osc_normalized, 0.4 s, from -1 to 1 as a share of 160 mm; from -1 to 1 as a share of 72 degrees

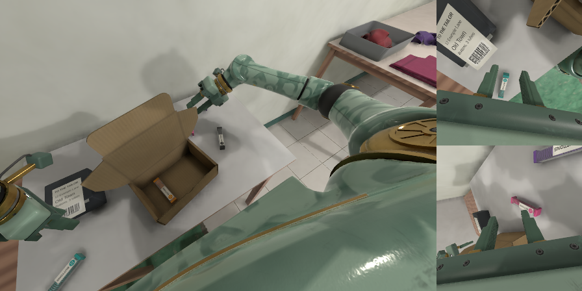R 561 -194 120, 25 76 -60, -2 -62 -79, 42. L 372 230 149, 0 1 -100, -86 -51 0, 38. Base. Camera 143 -37 537, 46 -29 -84, -53 -85 0

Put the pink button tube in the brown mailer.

[0.079, 0.066, -0.042, -0.239, -0.235, 0.491, 0.24, 0.000, 0.000, 0.000, 0.000, 0.000, 0.000, 0.30, 0.000, 0.000, 0.000]
